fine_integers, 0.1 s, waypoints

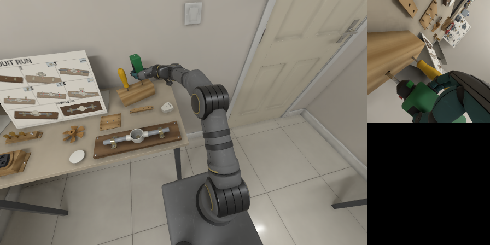R 699 186 156, 92 34 -20, -34 94 0, 36, tips 13 15 104, 20 64 105, 6 64 105. Base. Head -16 53. Camera 12 139 577, 58 -16 -80, -27 -96 0
69861,18622,15606,-3105,17487,2511,3645,1263,1467,10436,1999,6361,10521,571,6382,10503,0,0,0,-2718,9234

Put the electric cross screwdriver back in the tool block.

69817,18616,15064,-3091,17391,2472,2253,1260,2076,10333,1996,6051,10421,559,6077,10401,57,-12,0,-2744,9225
